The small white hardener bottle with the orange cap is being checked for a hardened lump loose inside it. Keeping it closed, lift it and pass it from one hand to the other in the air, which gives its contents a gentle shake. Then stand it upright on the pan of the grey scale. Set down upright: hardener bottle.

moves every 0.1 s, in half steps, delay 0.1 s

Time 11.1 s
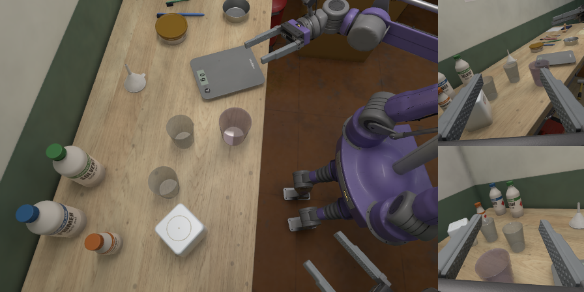C568 R522644375410508456461533586080e664631343 L549638254441507580580518558080e646626288

hold
R500492500 L500492500
R498476500e498482498 L498476500e498480500
R498460500500500502500e495466497 L498460500500500502500e494460501
R494458499e493458493 L494458499e492450503
R494476499e495468493 L494476499e492460503
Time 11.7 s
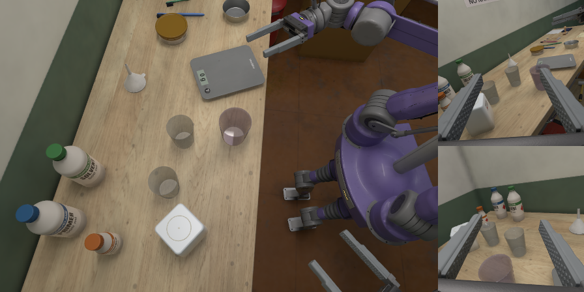C568 R523637375410506456460533586080e663627343 L549631254440506580579519558080e646622289

R502492500500500498500e497484492 L502492500500500498500e496478503
R508502501500500498500
hold
hold
hold
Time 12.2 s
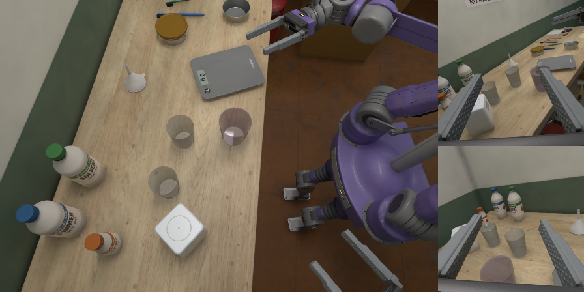C568 R523635375410507456461533586080e662623342 L550630254440507580580518558080e645617289

L484502499500498498500
L472504501499498496500
R502500500 L453504500499494494500
L433506498497490494500
L410510498497488492500
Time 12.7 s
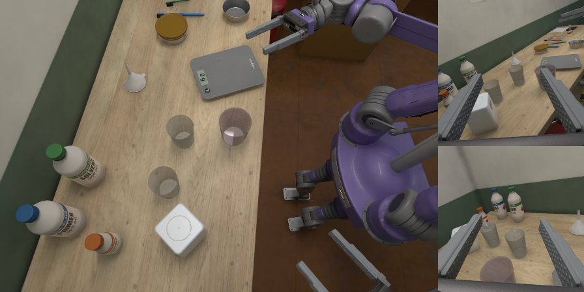C568 R523635375410507456461533586080e662623342 L539631254437510577578516561080e644616286

L396514499498486488500
L392518497498486488500
L394520497496486489500
L394524497496484489500
L394528499496484489500
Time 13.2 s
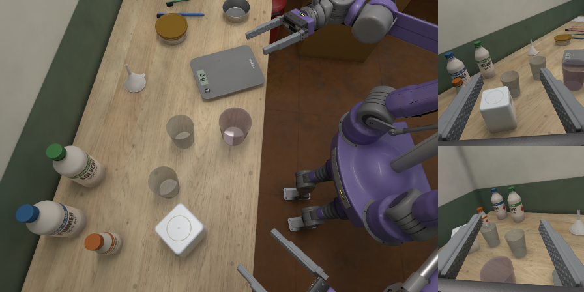C568 R522635375410507456461533586080e662623342 L514635254431518570572510568080e637616278

L396534499496484489500
L398538496496484489500
L400544496496484491500
L400548498498484490500
L402552498498486488500
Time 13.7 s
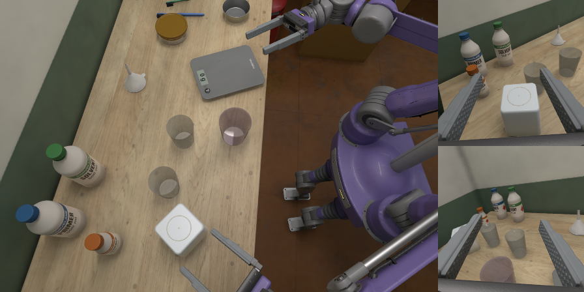C568 R522635375410507456461533586080e662623342 L486645253424527560563506577080e624618269

L406554497496486489500
L408558496496484489500
L412562498496484489500
L414566497496486489500
L416568497496486489500
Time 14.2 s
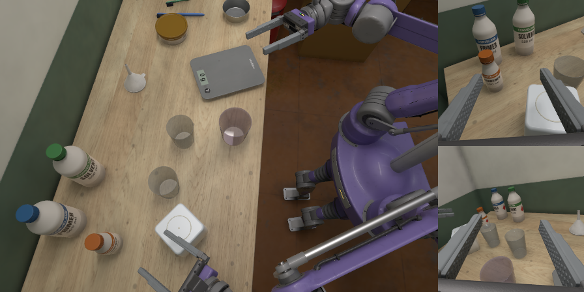C568 R522635375410507456461533586080e662623342 L461661253421537548553502585080e607625264

L416568497496484489500
L418566497496484489500
L427560499496488491500
L439550499499490492500
L459534497499492494500
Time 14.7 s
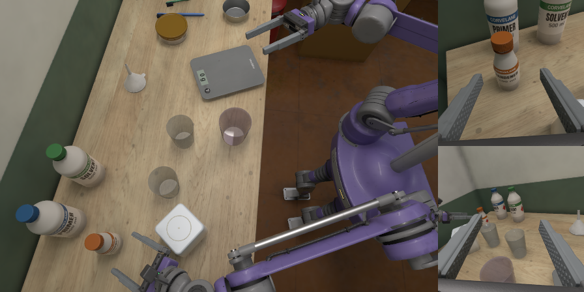C568 R522635375410507456461533586080e662623342 L439678252420547538542500591080e589637261

L477520498
L490508500498498498500
L496502501500498500500
L500500500
hold
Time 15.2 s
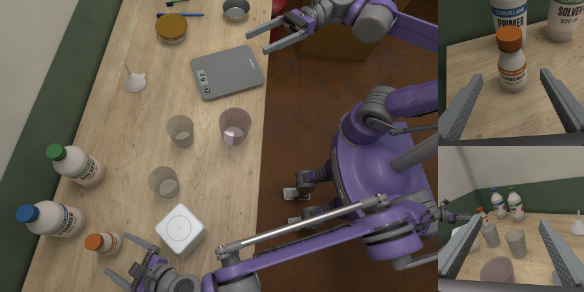C568 R522635375410507456461533586080e662623342 L434683252420549535539499592080e584642260

hold
hold
L492504503
L481512509
L462524517498500500500
L449532522
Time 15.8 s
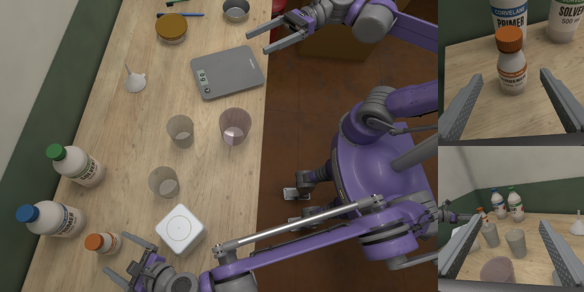C568 R523635375410507456461533586080e662623342 L432684253420548535539499592080e582643260

L447532524
L453528523500500500492
L466522516
L477516510
L487508504
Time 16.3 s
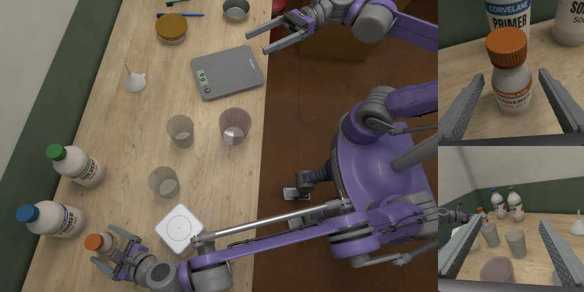C568 R522635375410507456461533586080e662623342 L420692259420549534539500592072e572657261

L492504503
hold
hold
L500500498500498500481
hold
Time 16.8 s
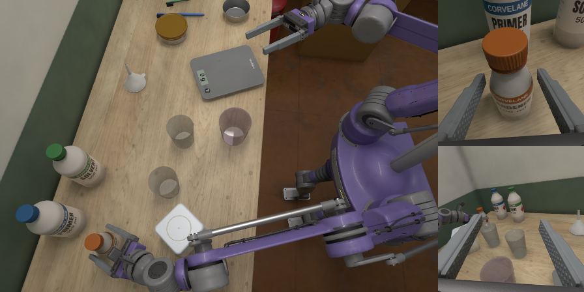C568 R522635375410507456461533586080e662623342 L418693259420549534539500592067e570659261

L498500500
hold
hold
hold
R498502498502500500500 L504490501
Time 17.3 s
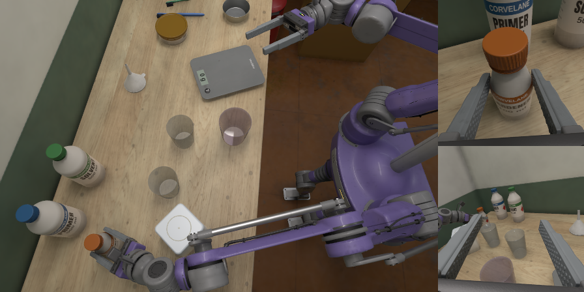C568 R522635375410507456461533586080e662623342 L418693259419549534539500592056e570660261

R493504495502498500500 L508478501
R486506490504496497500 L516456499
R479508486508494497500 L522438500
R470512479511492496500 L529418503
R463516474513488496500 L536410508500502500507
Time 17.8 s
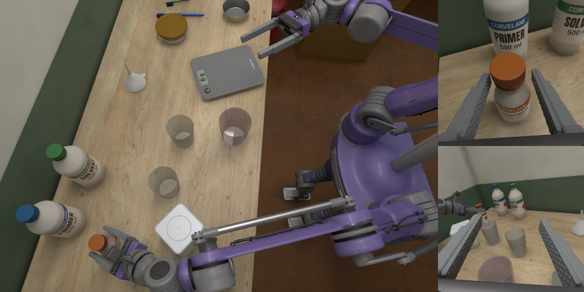C568 R519637373412511453458530586080e661622344 L422682259420549534539500592057e573655262

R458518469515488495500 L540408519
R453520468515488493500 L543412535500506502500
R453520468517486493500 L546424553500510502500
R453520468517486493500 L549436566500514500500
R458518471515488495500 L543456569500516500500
